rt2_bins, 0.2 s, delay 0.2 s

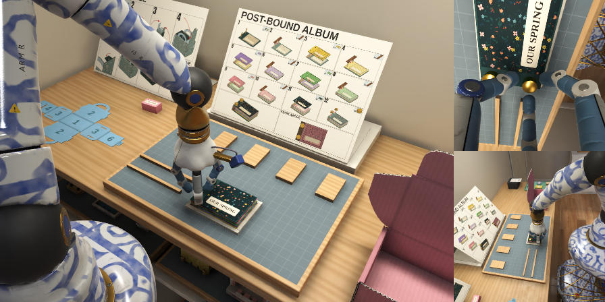R 410 10 70, 0 0 -100, -93 36 0, 31, tips 0 -24 147, 20 12 147, -20 11 147. Base. Camera -47 -367 658, 65 43 -63, 55 -83 0

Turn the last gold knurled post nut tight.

0 128 128 128 128 128 213 198 128 128 128 128 128 128 128 128 128 128 128 128
